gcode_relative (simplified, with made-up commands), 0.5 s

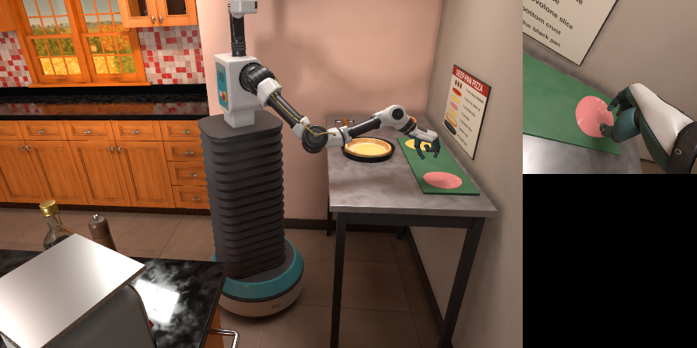R 538 -623 110, 20 -15 -97, 73 -64 24, 16, tips 15 25 124, 15 69 125, 7 43 74, -10 41 66, -21 39 60. Base. Camera -556 -1580 740, 33 83 -46, 92 -39 -5

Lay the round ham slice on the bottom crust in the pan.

G91 G1 X2.1 Y-6.4 Z-16.9 A2.9 B3.2 C0.1 S16.2
